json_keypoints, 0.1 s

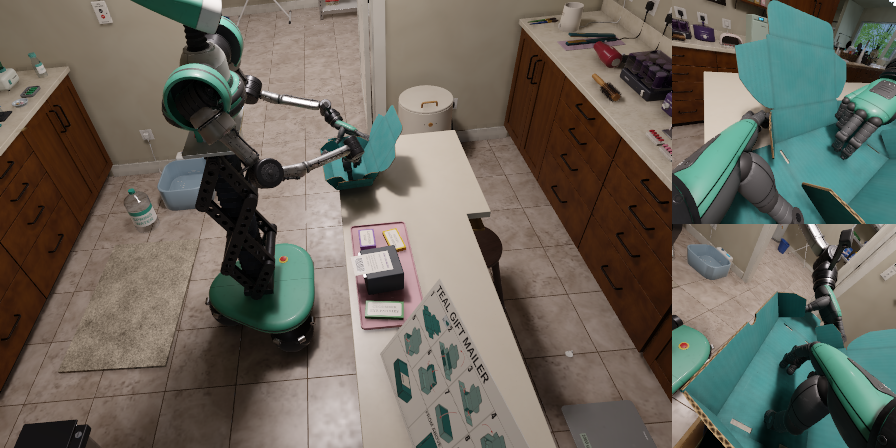R 445 -38 897, 1 1 -100, -7 100 1, 62, tips 16 7 124, 24 86 125, 6 83 125, -10 41 65, -21 40 59. L 458 120 898, -9 -75 -65, -98 18 -7, 96, tips 15 36 106, 20 -131 106, 4 -130 108, -13 -131 105, -31 -125 83. Base. Camera 409 -1493 2007, -2 73 -68, 100 -5 -8
{"right": {"points": [444.0, -38.8, 1016.7, 447.5, -79.0, 896.4, 441.6, 3.1, 896.9], "thumb": [16.1, 7.3, 123.8], "index": [24.2, 86.0, 125.2], "middle": [6.4, 83.3, 124.7], "ring": [-9.5, 40.8, 64.5], "little": [-20.9, 39.5, 58.8]}, "left": {"points": [468.4, 210.3, 976.0, 400.7, 130.1, 893.8, 514.6, 109.7, 901.8], "thumb": [15.3, 36.1, 106.1], "index": [20.4, -131.3, 106.2], "middle": [3.9, -130.4, 107.7], "ring": [-12.6, -130.9, 104.6], "little": [-30.9, -125.1, 83.1]}, "base": [0.0, 0.0, 0.000]}

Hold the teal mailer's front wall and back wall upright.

{"right": {"points": [443.5, -40.3, 1004.5, 446.6, -80.0, 884.4, 440.9, 0.1, 884.6], "thumb": [14.9, 9.6, 124.0], "index": [24.1, 85.0, 125.9], "middle": [6.3, 83.9, 124.9], "little": [-20.7, 39.5, 59.0]}, "left": {"points": [435.4, 204.1, 968.9, 378.2, 119.7, 883.1, 492.2, 105.8, 899.2], "thumb": [15.0, 36.3, 106.4], "index": [21.0, -130.1, 107.2], "middle": [3.9, -130.4, 107.6], "ring": [-12.5, -131.0, 104.6], "little": [-31.4, -125.3, 83.3]}, "base": [0.1, 0.2, 0.000]}
